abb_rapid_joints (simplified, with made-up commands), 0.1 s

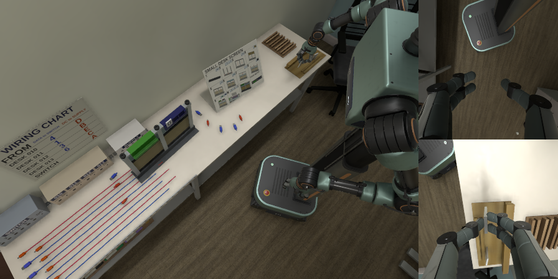R joints -47 65 83 69 -36 21, 195 -603 131, 7 -5 -100, 87 -48 8, 0, tips 0 -13 144, 12 4 145, -12 4 146. L joints -49 9 121 9 -75 -17, 126 256 135, -6 -4 -100, -93 36 4, 44, tips 0 31 145, 12 -30 147, -12 -30 147. Torso joints 928. Base. Camera 437 640 1271, 13 -42 -90, -96 -29 0
T_ROB_R: MoveAbsJ [-46.9,64.7,82.6,69.0,-36.3,21.1], v10, fine, tool0;
T_ROB_R: g_MoveTo 0.0;
T_ROB_R: Set_thumb [0.0,-13.1,144.2];
T_ROB_R: Set_index [11.5,4.3,145.0];
T_ROB_R: Set_middle [-11.5,3.6,145.9];
T_ROB_L: MoveAbsJ [-49.0,9.0,120.7,9.0,-74.6,-17.0], v10, fine, tool0;
T_ROB_L: g_MoveTo 43.8;
T_ROB_L: Set_thumb [0.0,31.1,145.3];
T_ROB_L: Set_index [11.5,-29.9,147.0];
T_ROB_L: Set_middle [-11.5,-29.7,146.8];
Set_torso [927.9];
Set_base [0.0,0.0,0.0];

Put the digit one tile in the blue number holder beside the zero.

T_ROB_R: MoveAbsJ [-44.4,66.4,90.7,61.9,-42.1,32.6], v400, fine, tool0;
T_ROB_R: Set_thumb [0.0,4.9,135.3];
T_ROB_R: Set_index [11.5,-7.9,138.3];
T_ROB_R: Set_middle [-11.5,-11.3,137.9];
T_ROB_L: g_MoveTo 44.4;
T_ROB_L: Set_thumb [0.0,31.2,145.3];
T_ROB_L: Set_index [11.5,-30.0,146.9];
T_ROB_L: Set_middle [-11.5,-29.8,146.8];
